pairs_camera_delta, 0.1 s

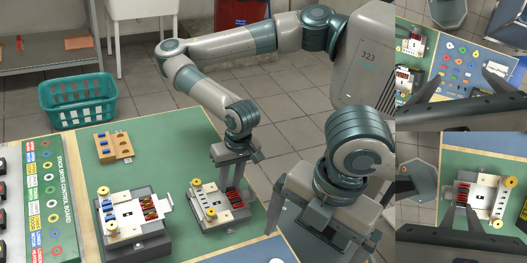R 93 157 1051, -6 75 66, -93 19 -31, 31. L 183 205 617, -5 75 66, 74 47 -48, 128. Base. Camera 845, 5 -75 -66

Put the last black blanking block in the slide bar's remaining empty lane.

R: position x=+0 y=+1 z=+1 rotation rx=+0.1 ry=+0.1 rz=-0.1 grip=+10 | base forward=+0 left=+0 turn_left=+0.0
